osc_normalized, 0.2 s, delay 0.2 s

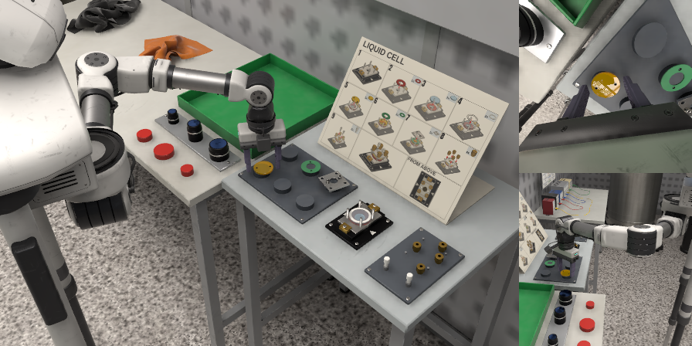R 659 207 35, 0 0 -100, 95 -30 0, 62. Base. Camera 188 -878 1006, 30 70 -64, 91 -42 -4

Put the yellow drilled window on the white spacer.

[0.000, 0.000, 0.000, 0.000, 0.000, 0.000, 0.14, 0.000, 0.000, 0.000]
